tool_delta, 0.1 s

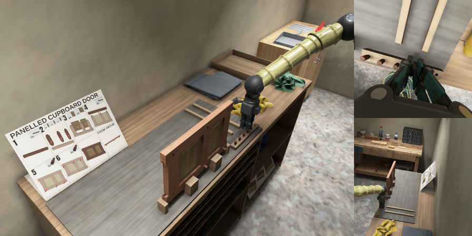R 347 851 1042, 0 100 0, 66 0 75, 11. Base. Camera 918, 0 61 79, 100 0 0

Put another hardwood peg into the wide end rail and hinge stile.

R500500482500500500489
